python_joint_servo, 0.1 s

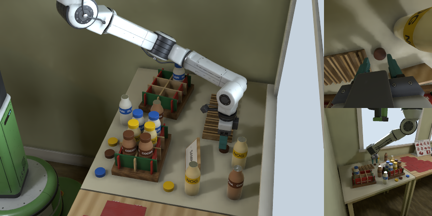R joints -32 53 83 64 -54 -80 -21, 850 -81 842, -1 0 -100, -21 -98 0, 52. Torso joints 563. Base. Camera 627 -1355 2029, -1 78 -63, 100 1 0
arm.servo_j([-0.550, 0.930, 1.455, 1.120, -0.948, -1.400, -0.374])
arm.gripper.move(0.052)
torso.move(0.563)
base.move(0.000, 0.000, 0.000)

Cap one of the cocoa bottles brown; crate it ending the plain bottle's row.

arm.servo_j([-0.517, 0.927, 1.440, 1.083, -0.944, -1.381, -0.370])
